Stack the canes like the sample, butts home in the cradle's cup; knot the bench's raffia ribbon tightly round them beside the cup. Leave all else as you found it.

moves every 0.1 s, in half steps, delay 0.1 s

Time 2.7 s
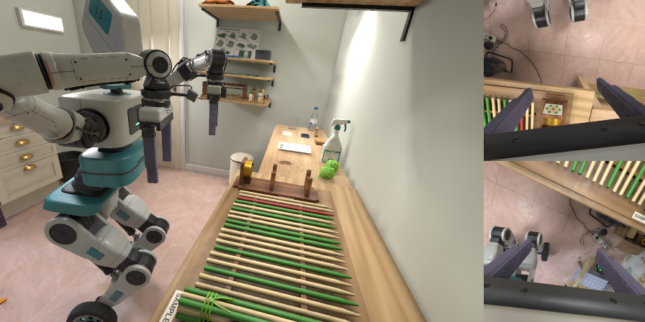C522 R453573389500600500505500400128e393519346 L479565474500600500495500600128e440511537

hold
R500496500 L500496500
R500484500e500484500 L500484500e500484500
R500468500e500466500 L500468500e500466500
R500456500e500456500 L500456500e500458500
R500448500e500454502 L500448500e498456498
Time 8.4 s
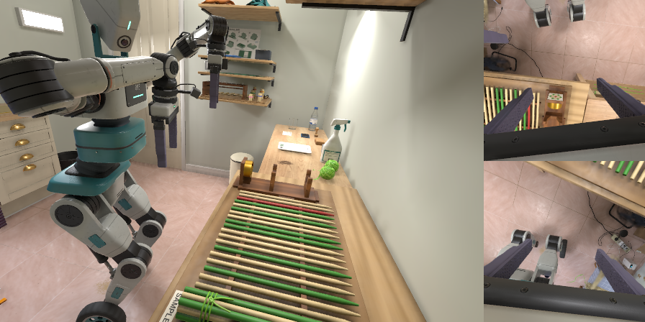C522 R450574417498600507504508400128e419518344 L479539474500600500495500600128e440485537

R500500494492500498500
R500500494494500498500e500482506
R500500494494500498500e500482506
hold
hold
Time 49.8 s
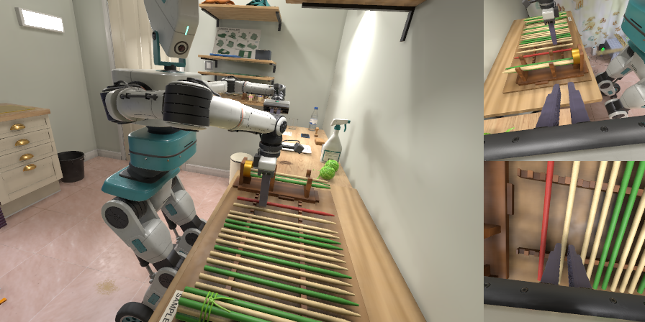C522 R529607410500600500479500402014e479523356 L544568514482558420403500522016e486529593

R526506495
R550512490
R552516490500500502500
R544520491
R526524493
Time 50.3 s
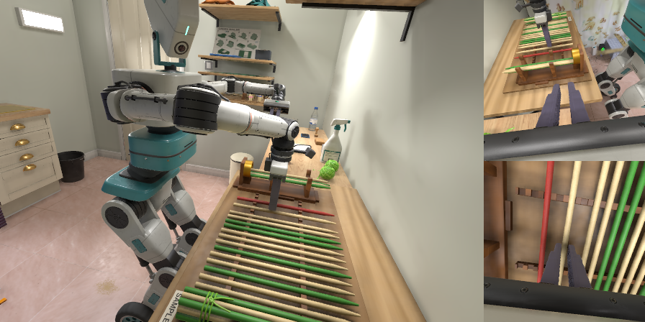C522 R538610408499600500479500402014e483525360 L544568514482558420403500522016e486529593

R510524498
R502516500
hold
hold
R500500500500500500496
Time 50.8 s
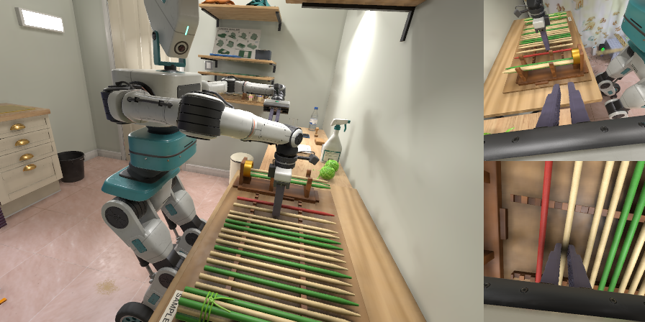C522 R541614408499600500479500402014e484528362 L544568514482558420403500522016e486529593

hold
hold
hold
R500496502500500500497
R500474504
R504450512
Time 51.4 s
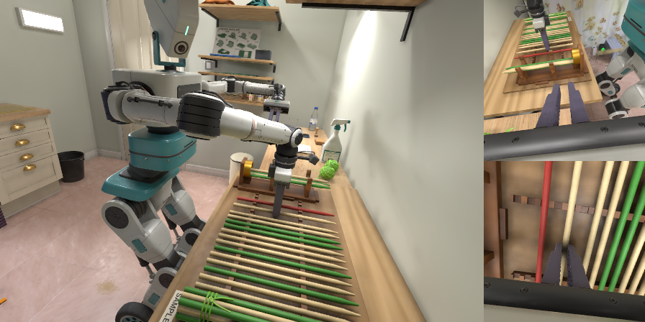C522 R541614408499600500479500402011e484528362 L544568514482558420403500522016e486529593

R519438533504500498500
R532438555512500498500
R536442563522500495500e511488518
R536448563532500493500e502496504
R534454563536500491500e500506498
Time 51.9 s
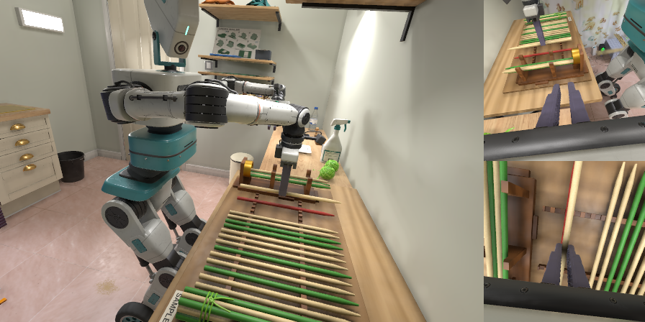C522 R546598419501600509479510403011e487523366 L544568514482558420403500522016e486529593

R534460565536500491500
R532468577534500491500
R531478589530500491500
R527496591526500493500
R523514583520500493500
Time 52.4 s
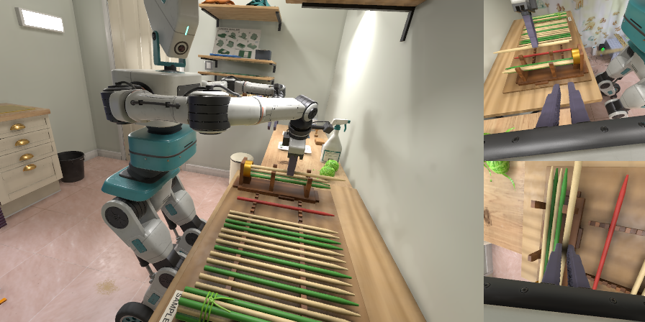C522 R555588439509591540481541411011e489527368 L544568514482558420403500522016e486529593

R514540556510500496500
R507552528504500498500
R502536510
R500512502
hold
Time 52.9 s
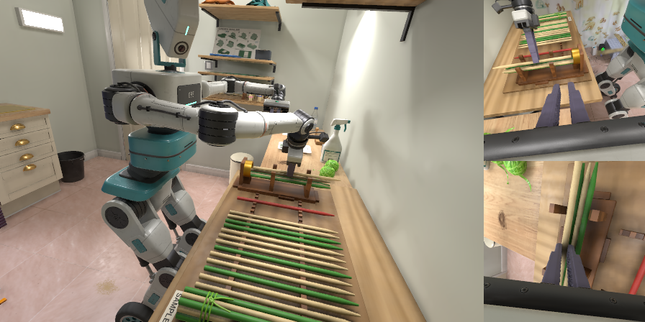C522 R559597452511587549483550415011e492534374 L544568514482558420403500522016e486529593

hold
R500512498
R498522498
R488516500e498498494
R478504505
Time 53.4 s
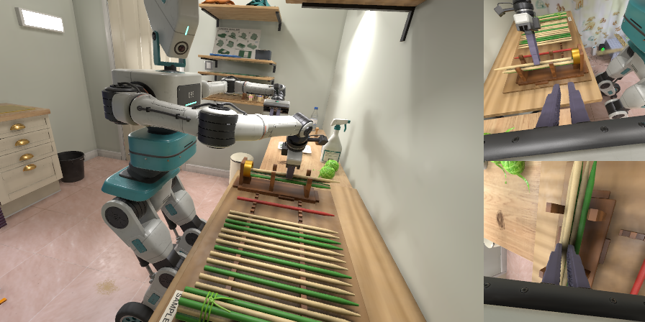C522 R558600452511587549483550415011e492536373 L544568514482558420403500522016e486529593

R472500505
R472502507
R474500505
R474500505
R484502504
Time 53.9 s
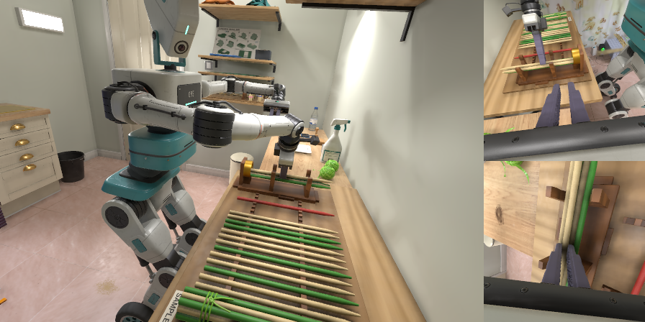C522 R552600454511587549483550415011e490534369 L544568514482558420403500522016e486529593

R492502502
hold
hold
R500500500500500500500
hold
hold
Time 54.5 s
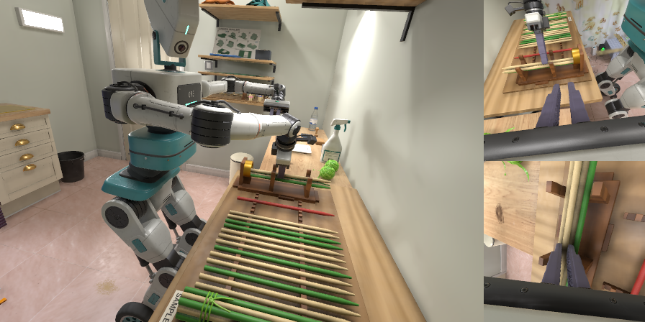C522 R550600454512586549482550415011e489534368 L544568514482558420403500522016e486529593

hold
R498500500500500500506
hold
hold
hold
hold
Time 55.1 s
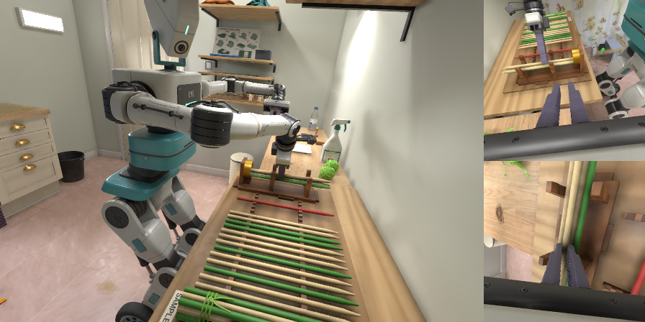C522 R551600454513586549483551416016e489534368 L544568514482558420403500522016e486529593

hold
R496498494
R492484486498498502500
R489476470496498504497
R490478448494500504500
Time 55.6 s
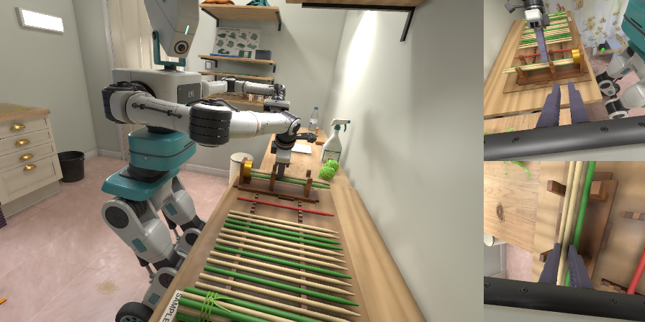C522 R549597452512587548483550415017e488533367 L544568514482558420403500522016e486529593

R490486424488500504500
R487492412484500504500
R481500411482500507500
R467514415478500507500
R458526419474500507500e473478473
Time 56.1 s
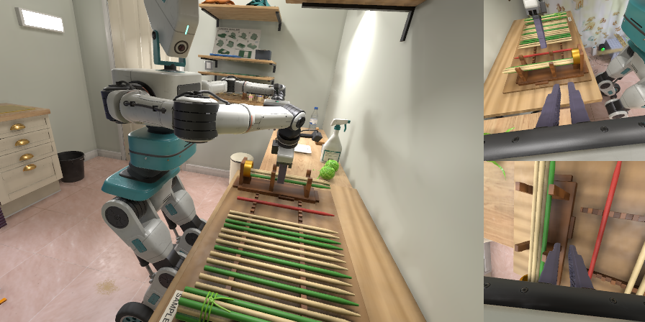C522 R545595430508593537481537409017e482529359 L544568514482557420403500522016e486529593

R454528419472500507500
R454530421472500507500
R454530421472500507500
R454530423474500507500
R456528429476500507500
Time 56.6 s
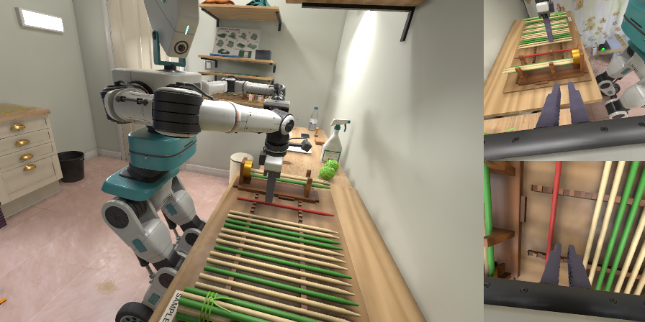C522 R532603408503599512479512403014e475525352 L544568514482558420403500522016e486529593

R466522443480500505500
R483510470488500502500
hold
hold
hold
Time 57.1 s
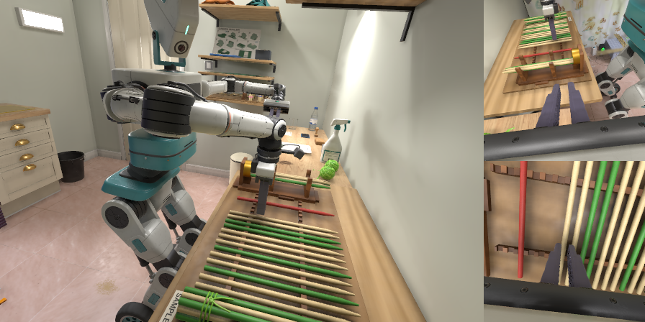C522 R526607398500600500479500402014e472524349 L544568514482558420403500522016e486529593

hold
R526506495
R550512490e525502521
R552518488
R542520491
R522524495
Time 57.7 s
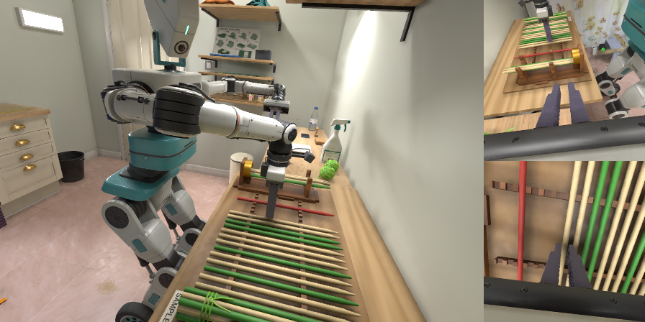C522 R535609397500600500479500402014e476525353 L544568514482558420403500522016e486529593

R508524498
R502516498
hold
hold
R500500500500500500496
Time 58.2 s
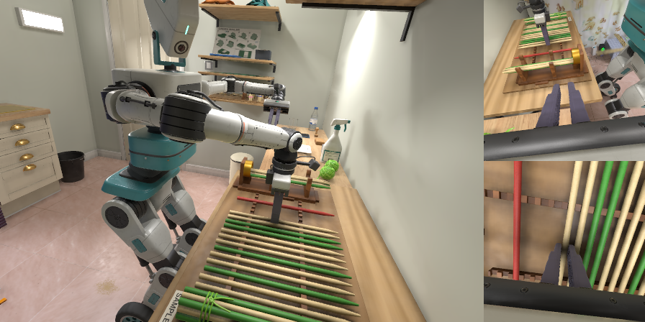C522 R538614396500600500479500402014e478528354 L544568514482558420403500522016e486529593

hold
hold
R500500500500500500497
hold
hold
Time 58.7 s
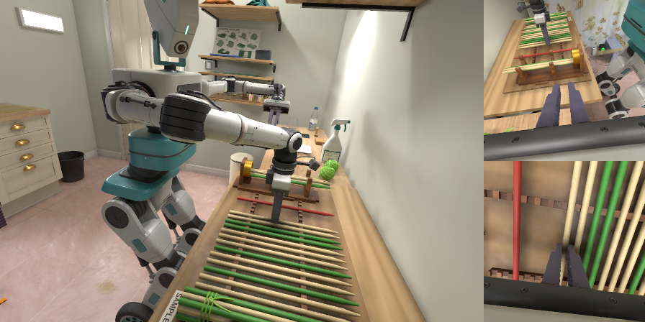C522 R538614396500600500479500402011e478528354 L544568514482558420403500522016e486529593

R500496500
R502474504
R506450512
R519440537504500500500
R530440563510500498500
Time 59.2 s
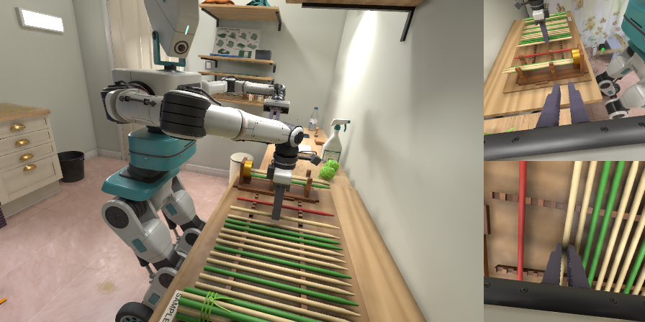C522 R539608397500600500479500402011e478526355 L544568514482558420403500522016e486529593

R536446579518500495500
R539454587528500493500
R541458589532500493500e515500520
R541460589534500493500
R539462593532500491500
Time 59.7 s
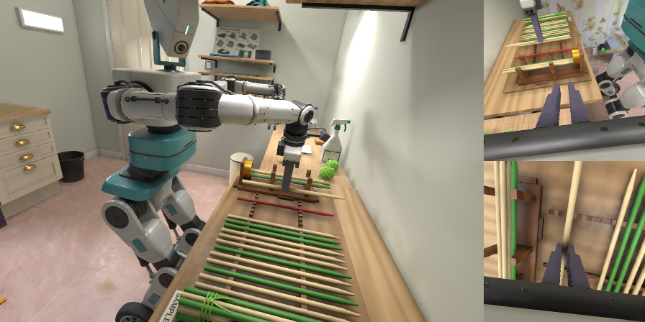C522 R548594419504598520479520404011e484523362 L544568514482558420403500522016e486529593

R535472595530500491500
R531486599528500491500
R525502595524500493500
R516526566516500496500
R507544532508500496500
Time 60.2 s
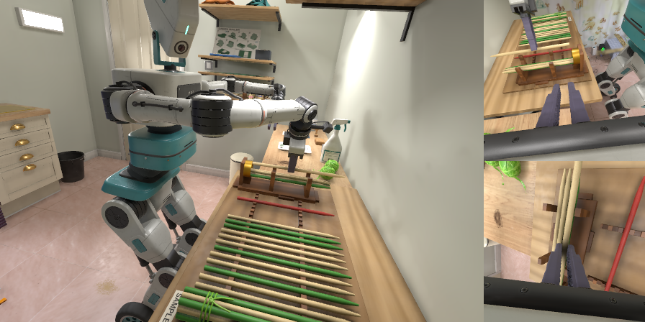C522 R557589445510589545482546413011e490529370 L544568514482558420403500522016e486529593

R502534510504500498500
R500512502
hold
hold
R500514498
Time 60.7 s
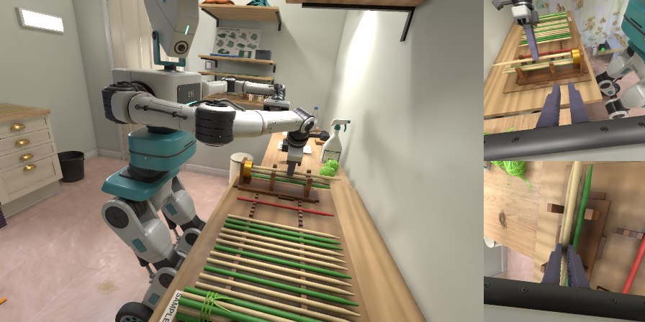C522 R558595450511587549483550415011e491533371 L544568514482558420403500522016e486529593

R500526498
R500526500
R498518500
R488510502e496494492
R478504505
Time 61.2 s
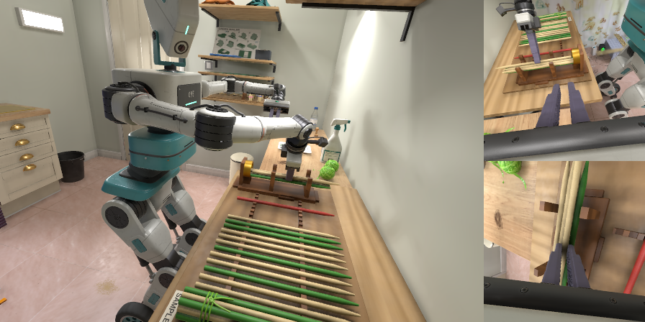C522 R557600450511587549482550415011e491536371 L544568514482558420403500522016e486529593

R474500505
R474498507
R472500505
R474500505
R484500504
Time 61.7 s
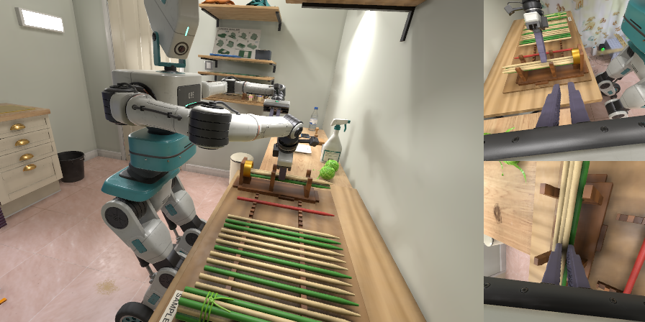C522 R550600451511587549482550415011e488534367 L544568514482558420403500522016e486529593

hold
hold
hold
R500500500500500500500
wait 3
R498500500500500500506
hold
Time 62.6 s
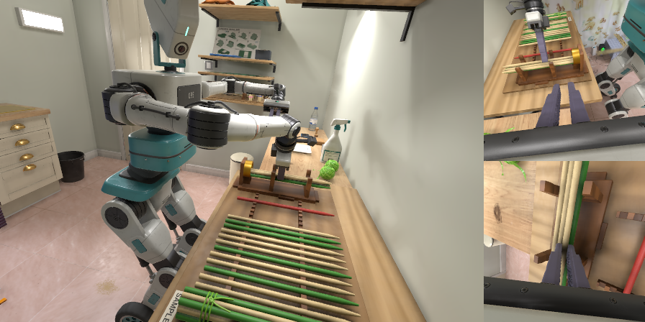C522 R550600451512587549482550415011e488534366 L544568514482558420403500522016e486529593

hold
hold
R500494498
R496480490500498500500
R491470474498498502497
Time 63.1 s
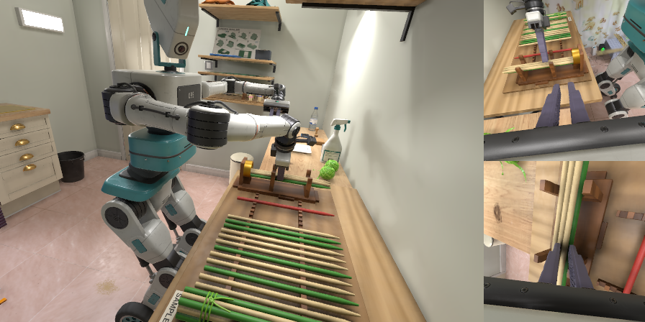C522 R549600451512587549482550415017e488534366 L544568514482558420403500522016e486529593

R490476446492500504500
R490488422486500506500
R483498410482500507500
R473506409478500507500
R463518411476500507500e471476471
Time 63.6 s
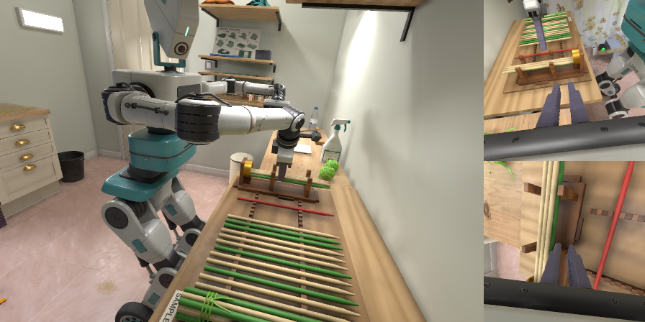C522 R547595437509590542481543412014e483529359 L544568514482558420403500522016e486529593

R457524415474500505500e473482473
R453528415474500505500e471486473
R453530415474500507500
R453528415474500507500
R455526417476500507500
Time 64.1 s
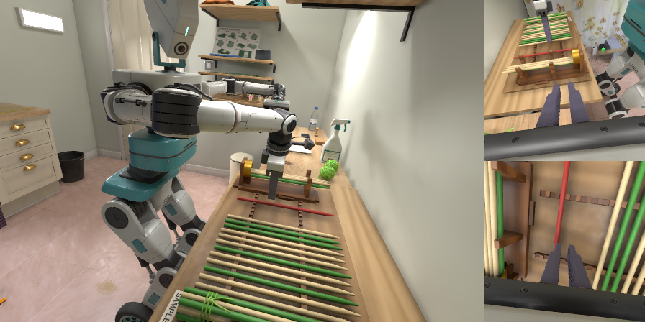C522 R535602410504598518479518404014e474525351 L544568514482558420403500522016e486529593

R458526421476500507500
R466520437480500505500
R483510468
hold
hold
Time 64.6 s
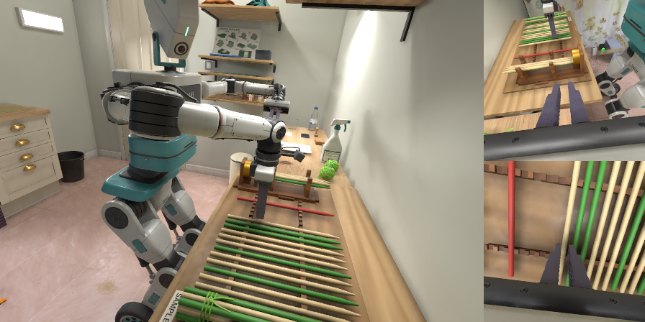C522 R525607393501600500479500402014e468525346 L544568514482558420403500522016e486529593

hold
hold
R524506495e518496511 Le498492500
R548512491
R552518488
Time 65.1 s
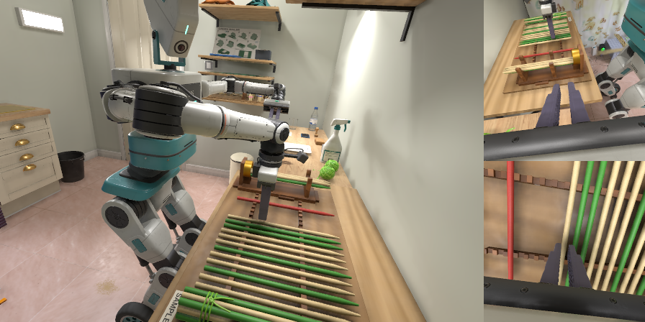C522 R529608392500600500479500402014e469525347 L544567514482558420403500522016e486529593

R542522491
R526522495
R510524498
R502514500
R500506498
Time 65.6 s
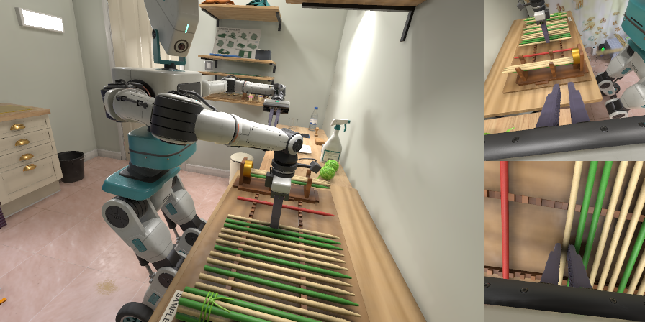C522 R537613390500600501479501402014e475528351 L544568514482558420403500522016e486528593

hold
R500500500498502500495
hold
hold
hold
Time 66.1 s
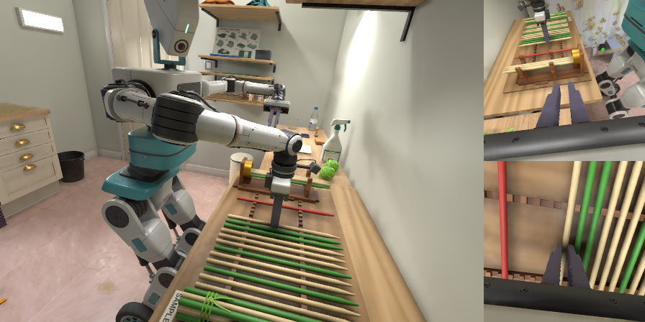C522 R537614390500600500478500402011e475528351 L544568514482558420403500522016e486528593

R500496500
R502474502500498500497
R506452510
R517442538504500500500
R530442563508500500500
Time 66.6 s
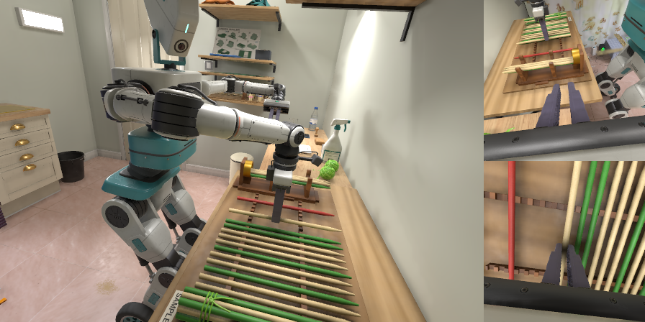C522 R538607392500600500479500402011e475526352 L544567514482558420403500522016e486528593

R536450579516500498500
R537458589524500495500e523492527
R537462591528500493500
R539462591528500493500
R537466591528500493500
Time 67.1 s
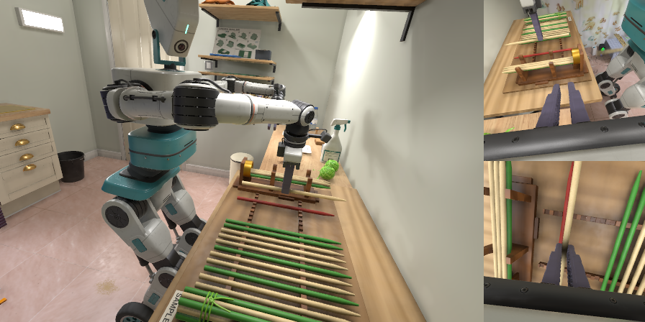C522 R548594415504598519479520404011e482523360 L544568514482558420403500522016e486528593

R535470593530500493500
R533478597530500491500
R529488595528502491500
R520508577522502493500
R514524554516500496500e510524514
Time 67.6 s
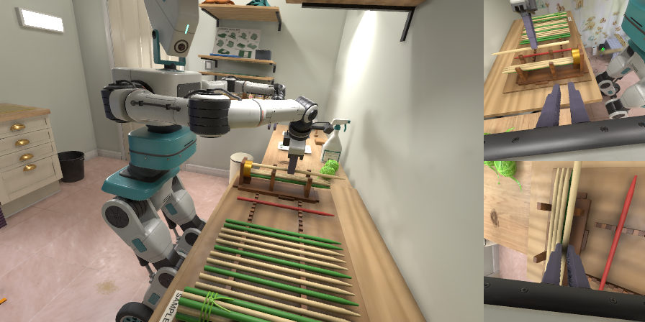C522 R556588439509590542481543412011e488528367 L544568514482558420403500522016e486528593

R507520526e502510506
R500508506 Le500504500
hold
hold
hold
